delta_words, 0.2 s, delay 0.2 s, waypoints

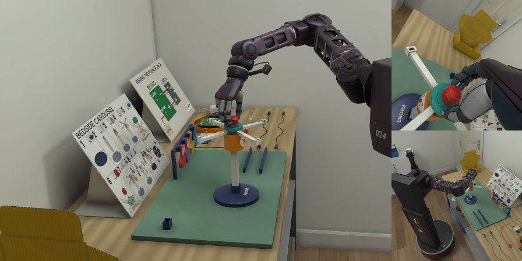R 75 464 1387, 0 100 0, -61 0 -79, 36, tips 13 15 104, 20 64 105, 5 64 105, -8 34 55, -18 33 50. Base. Camera 730, -2 34 94, 100 7 0

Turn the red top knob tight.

R down 1 near 1 ccw 34 close 13t500507500i500493500m500493500r500500499l500500500 B500500500
